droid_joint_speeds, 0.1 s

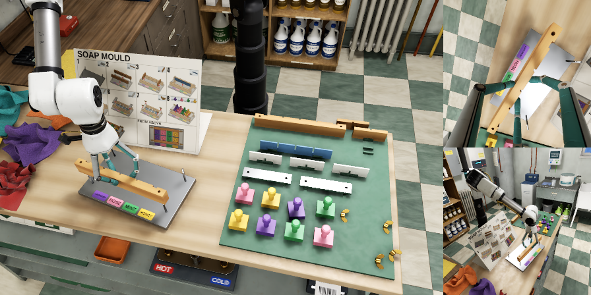R joints 27 108 -72 76 -60 53 28, 247 -747 119, 0 -2 -100, -40 91 -2, 41, tips 0 -12 201, 29 18 200, -29 18 200. Torso joints 496. Base. Camera 898 -878 914, -51 39 -76, 66 75 -6

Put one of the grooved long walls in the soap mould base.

[-0.01, -0.03, -0.03, -0.02, 0.01, -0.04, -0.01, 0.85, 0.000, 0.000, 0.000, 0.000, 0.000, 0.000, 0.000, 0.000, 0.000, 0.000, 0.000, 0.000, 0.00]
